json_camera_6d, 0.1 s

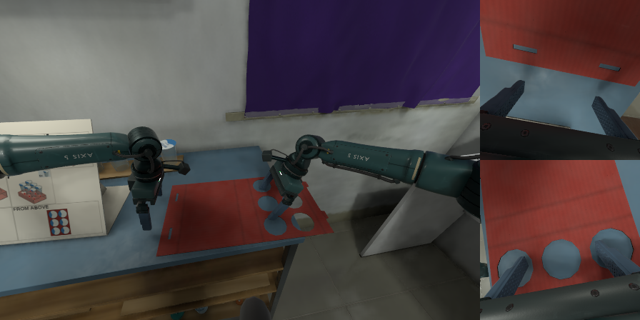R 85 124 563, -46 75 47, -13 -58 80, 109. L -246 135 516, -17 82 55, 12 57 -81, 110. Base. Camera 1207, 0 -81 -59
{"right": {"position": [0.085, 0.124, 0.563], "rotation": [-0.877, -0.308, -0.369, -0.135, -0.580, 0.803], "gripper": 0.109}, "left": {"position": [-0.246, 0.135, 0.516], "rotation": [0.978, 0.071, 0.198, 0.123, 0.572, -0.811], "gripper": 0.110}, "base": [0.000, 0.000, 0.000]}

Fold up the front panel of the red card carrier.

{"right": {"position": [0.068, 0.110, 0.551], "rotation": [-0.860, -0.334, -0.386, -0.135, -0.580, 0.803], "gripper": 0.110}, "left": {"position": [-0.246, 0.135, 0.516], "rotation": [0.978, 0.071, 0.198, 0.123, 0.572, -0.811], "gripper": 0.110}, "base": [0.000, 0.000, 0.000]}
